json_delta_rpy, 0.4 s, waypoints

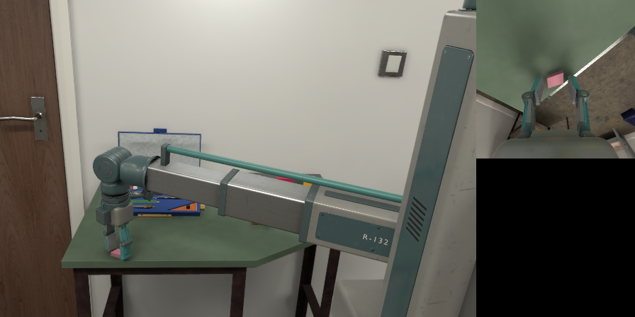R 364 699 22, 0 0 -100, -69 -72 0, 45. Camera -549 519 630, 93 -11 -36, -9 -99 6

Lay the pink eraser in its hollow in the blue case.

{"arm": {"position": {"x": 0.1, "y": 0.1, "z": -0.4}, "grip": 0.26}}
